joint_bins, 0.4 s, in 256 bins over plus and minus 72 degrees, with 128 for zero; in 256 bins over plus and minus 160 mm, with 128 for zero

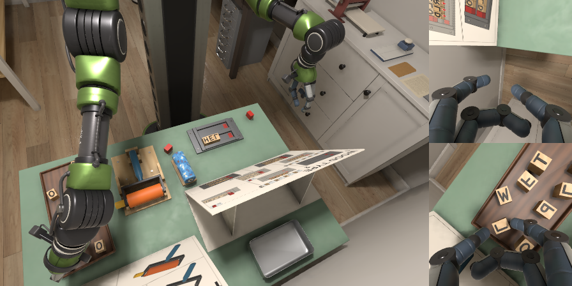R joints 21 21 51 -42 -43 -138, 556 -492 52, -14 -22 -96, -72 69 -6, 7, tips 0 -24 145, 12 23 147, -12 -22 98. L joints 9 -18 115 -6 -108 -9, 390 281 147, 48 7 -88, -88 2 -48, 8, tips 0 24 146, 12 -23 147, -12 21 97. Torso joints 817. Base. Camera 726 -272 719, -44 30 -85, 40 91 12

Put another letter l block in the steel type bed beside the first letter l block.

128 131 118 122 133 135 15 128 128 128 128 128 128 128 128 128 128 128 128 128 128 128 15 128 128 128 128 128 128 128 128 128 128 128 128 128
